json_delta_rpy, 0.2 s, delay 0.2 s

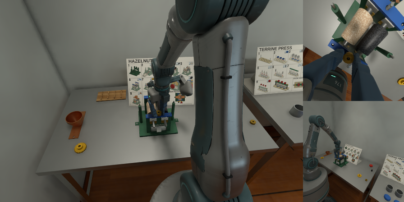R 451 61 156, 0 0 -100, 36 -93 0, 27. Base. Camera -80 147 713, 74 -6 -67, -9 -100 -2

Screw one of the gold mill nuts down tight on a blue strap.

{"arm": {"position": {"x": -0.1, "y": -0.4, "z": 0.1}, "rotation": {"roll": 0.1, "pitch": -0.2, "yaw": -0.3}, "grip": 0.42}}
